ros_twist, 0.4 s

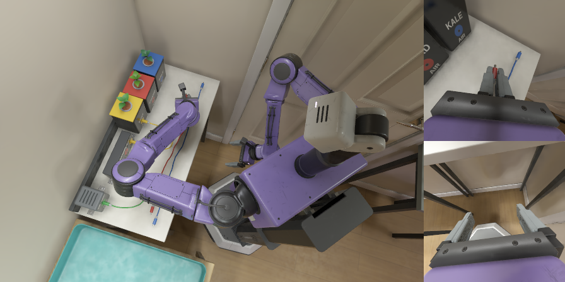R 264 27 818, 47 48 -74, 72 -70 0, 94. L 567 89 920, 64 -33 -69, -46 -89 0, 11. Base. Camera 70 362 1967, 24 -24 -94, -52 -85 8

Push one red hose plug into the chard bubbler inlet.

right_twist: {linear: {x: 0.000, y: 0.000, z: 0.000}, angular: {x: 0.00, y: 0.00, z: 0.00}}
right_gripper: {position: 0.094}
left_twist: {linear: {x: 0.013, y: 0.040, z: 0.024}, angular: {x: -0.01, y: 0.00, z: 0.68}}
left_gripper: {position: 0.000}
cmd_vel: {linear: {x: 0.000, y: 0.000}, angular: {z: 0.000}}
